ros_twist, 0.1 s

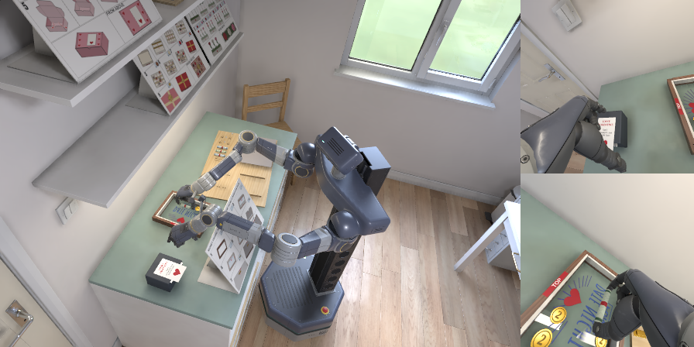R 657 -249 67, 0 0 -100, 82 -57 0, 41, tips 15 8 124, 15 85 125, 7 45 63, -10 43 56, -22 42 51. L 692 42 202, 1 -14 -99, -100 8 -2, 64, tips 15 7 125, 15 -101 125, 6 -44 74, -9 -40 66, -21 -40 60. Base. Camera 694 877 1422, -24 -67 -70, -96 25 9

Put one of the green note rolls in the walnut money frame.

right_twist: {linear: {x: 0.008, y: 0.002, z: 0.004}, angular: {x: 0.00, y: 0.00, z: 0.00}}
right_gripper: {position: 0.026}
right_thumb: {thumb_x: 0.000, thumb_y: 0.000, thumb_z: 0.000}
right_index: {index_x: 0.000, index_y: 0.000, index_z: 0.000}
right_middle: {middle_x: 0.000, middle_y: 0.000, middle_z: 0.000}
right_ring: {ring_x: 0.000, ring_y: 0.000, ring_z: 0.000}
right_little: {little_x: 0.000, little_y: 0.000, little_z: 0.000}
left_twist: {linear: {x: 0.000, y: 0.000, z: 0.000}, angular: {x: 0.00, y: 0.00, z: 0.00}}
left_gripper: {position: 0.064}
left_thumb: {thumb_x: 0.000, thumb_y: 0.000, thumb_z: 0.000}
left_index: {index_x: 0.000, index_y: 0.000, index_z: 0.000}
left_middle: {middle_x: 0.000, middle_y: 0.000, middle_z: 0.000}
left_ring: {ring_x: 0.000, ring_y: 0.000, ring_z: 0.000}
left_little: {little_x: 0.000, little_y: 0.000, little_z: 0.000}
cmd_vel: {linear: {x: 0.000, y: 0.000}, angular: {z: 0.00}}
